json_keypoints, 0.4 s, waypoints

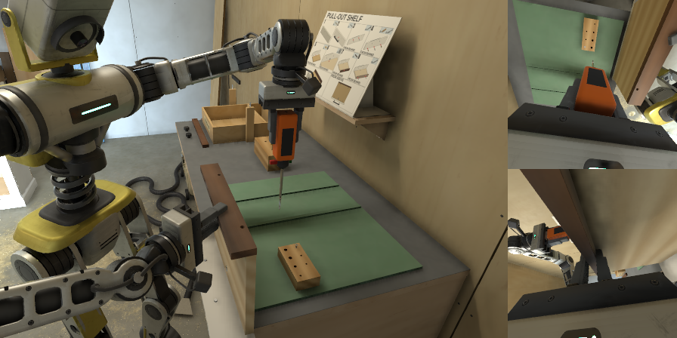R 407 -12 1055, 22 98 0, 0 0 -100, 14. L 466 177 1158, 0 0 -100, -80 -60 0, 42. Base. Camera 665 -452 1431, -35 81 -48, 91 40 2
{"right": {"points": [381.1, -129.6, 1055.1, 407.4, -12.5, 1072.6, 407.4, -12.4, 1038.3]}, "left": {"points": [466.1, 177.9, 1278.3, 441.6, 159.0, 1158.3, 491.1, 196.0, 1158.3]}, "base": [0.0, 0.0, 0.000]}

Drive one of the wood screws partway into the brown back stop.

{"right": {"points": [381.1, -129.7, 1054.8, 407.5, -12.7, 1064.5, 407.4, -12.7, 1044.5]}, "left": {"points": [380.6, 153.5, 1356.5, 359.2, 139.3, 1236.4, 402.6, 167.5, 1236.5]}, "base": [0.0, 0.1, 0.000]}
